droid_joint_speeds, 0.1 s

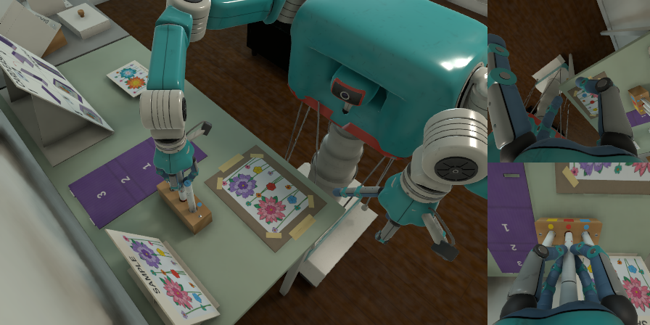R joints 101 35 -85 64 104 -85 4, 579 -123 133, 1 0 -100, 71 70 1, 10, tips 0 -12 122, 12 0 123, 0 12 123, -12 0 123. L joints 88 70 -52 112 -72 106 75, 411 262 240, -1 0 -100, 99 17 -1, 33, tips 0 23 124, 96 0 108, 0 -23 123, -97 0 108. Torso joints 324. Base. Camera 766 254 740, -43 -41 -80, -72 70 3

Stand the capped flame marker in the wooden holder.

[-0.04, -0.01, -0.01, 0.03, -0.03, 0.04, 0.03, 1.00, 0.000, 0.000, 0.000, 0.000, 0.000, 0.000, 0.000, 0.000, 0.000, 0.000, 0.000, 0.000, 0.00, 0.00, 0.00, 0.00, 0.00, 0.00, 0.00, 0.75, 0.000, 0.000, 0.000, 0.000, 0.000, 0.000, 0.000, 0.000, 0.000, 0.000, 0.000, 0.000, 0.000, 0.000, 0.000, 0.00]
